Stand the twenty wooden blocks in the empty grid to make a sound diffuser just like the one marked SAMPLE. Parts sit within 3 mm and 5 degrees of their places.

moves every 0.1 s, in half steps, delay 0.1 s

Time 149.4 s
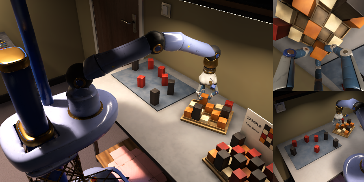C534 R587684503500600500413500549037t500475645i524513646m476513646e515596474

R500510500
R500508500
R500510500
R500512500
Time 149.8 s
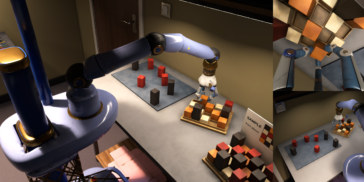C534 R587687503500600500413500549037t500475645i524513646m476513646e516597474

R500514500i485497495
hold
hold
hold
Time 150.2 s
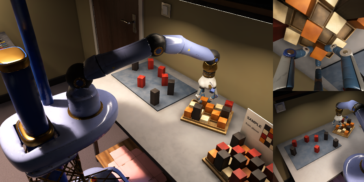C534 R587689503500600500413500549037t500475644i524513646m476513646e516599475

R500502500t500502500i492498498m507498498
Rt500499500i499500500m501500500
Ri501500500m499500500
Rt500498500i501501500m499501500
Rt500498500i501501500m498501500
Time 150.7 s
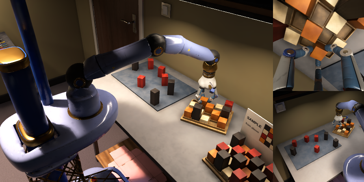C534 R587689503500600500413500549039t500474645i525513646m475513646e516599475

Rt500497500i502502500m498502500
R500498500t500494501i505504500m496503500
R500490500t500493501i504504500m496503500
R499472502t500494501
R495454506m498502500
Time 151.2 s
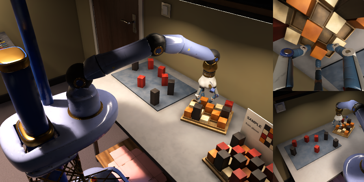C534 R587689503500600500413500549050t500468646i530517646m471516646e516598475

R478448526500494500500
R459448549500488500500
R444462568500486500500
R437480578499484502500
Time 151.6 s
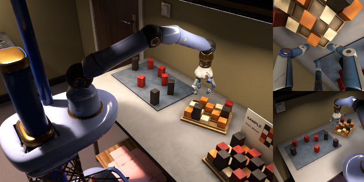C534 R581677511501600500410501544055t500465646i531518646m469518646e512589476

R436486579500482503500
R436488579500480503500
R434486578502482501500
R435486581502482501500
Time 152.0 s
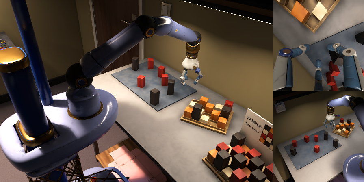C534 R566674528500600500405500531055t500465646i531518646m469518646e506582483

R435486581500482500500
R436488579500482500500
R433488580502482501500
R437488575500482503500
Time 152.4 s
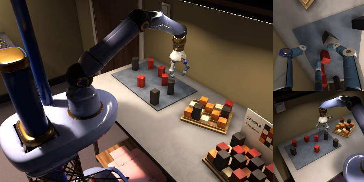C534 R552671546501600500402501517055t500465646i531518646m469518646e500578491

R446494567500484503500
R454504558502486501500
R470518535
R486526517
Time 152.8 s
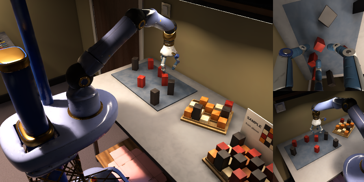C534 R540671560499600500400499506055t500465646i531518646m469518646e496579498

R495518506500500500500
R499506502
hold
hold
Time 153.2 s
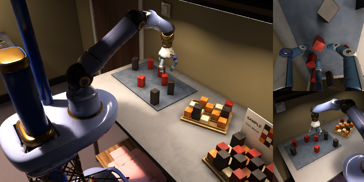C534 R539674561499600500400499506055t500465646i531518646m469518646e496581500

hold
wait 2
R502526501500498500500e499510510
R503550503501496498500
R502552504501496498500
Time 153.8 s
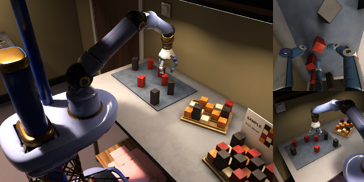C534 R539676561499600500400499506055t500465646i531518646m469518646e496582501

R500544500
R498524499
hold
hold
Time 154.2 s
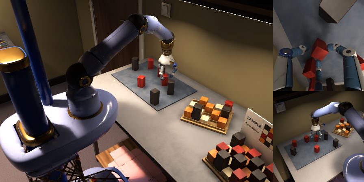C534 R539686562500600501400500504055t500465646i531518646m469518646e497586503

hold
R500500500
Rt500504500i495497500m504498500
Rt500510500i491495500m509495500
Rt500511500i490494500m510494500
Rt500501500i498499499m502499500
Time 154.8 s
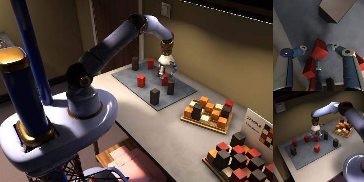C534 R539686562500600501400500504048t500469646i527516647m472516646e497586503

Rt500501499i494497498m505498498
Rt500504497i489495495m510495495
Rt500508497i486493494m514493494
Rm513494495
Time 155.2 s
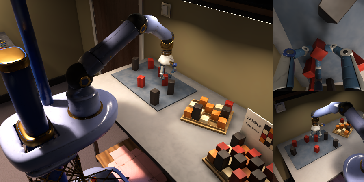C534 R539686562500600501400500504039t500474645i525512646m475513646e497586503

hold
hold
R501486498
R504464495
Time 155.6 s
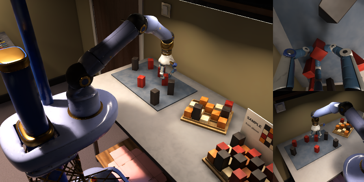C534 R539686562500600501400500504037t500475645i524512645m475512645e497586503

R509440487500502500500
R517424472500504500500i487496495
R524414460500506500500
R530412454499510502500
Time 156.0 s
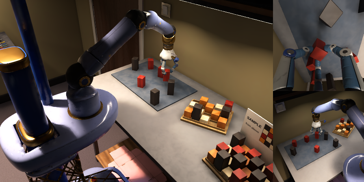C534 R541674559500600501400500505037t500475645i524512645m475512645e496580499

R537434442499512502500m513496495
R547466425499516502500
R552490413499518502500
R556498408500518500500
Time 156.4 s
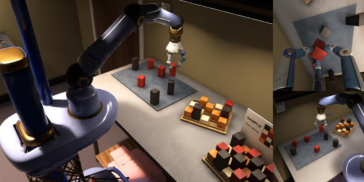C534 R548661548500600501401500513037t500475645i524512645m475512645e496573490

R555502410498518499500
R555506410497518500500
R556510411499520502500
R556512411500520500500
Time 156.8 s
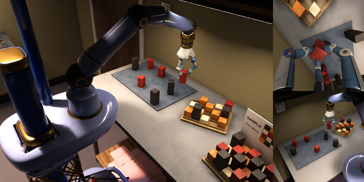C534 R562661526500600500404500528037t500475645i524512645m475513645e500572481

R554512411498518499500
R554512411498518499500
R550512419500516500500
R545512428501514498500
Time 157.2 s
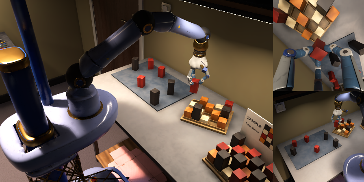C534 R574663506500600500409500542037t500475645i524512645m475513645e505576473

R533518447500510497500
R518526470498506499500
R509524487
R504512495
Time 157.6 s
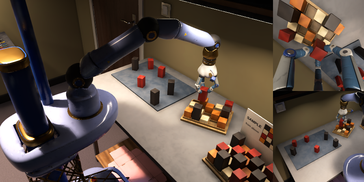C534 R582668494500600500413500549037t500475645i524512645m475513645e509580468

hold
hold
Rm513497495
Ri487496495
